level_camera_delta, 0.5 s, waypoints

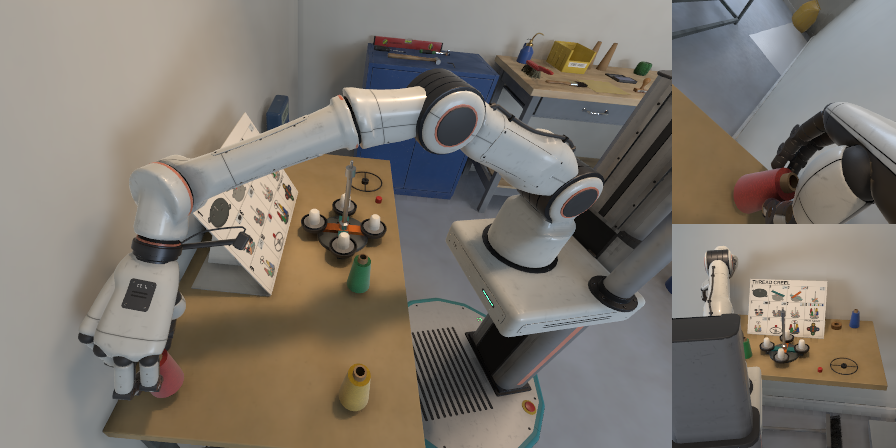R -256 552 255, -22 98 1, -4 0 -100, 35, tips 21 37 176, 34 94 178, 9 93 177, -14 57 84, -30 58 76. Base. Camera 666, 5 66 75, 100 -8 0

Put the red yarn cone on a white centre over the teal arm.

R580469606500499499485t501516496i499491498m499493498r499502496l500501497 B500500500
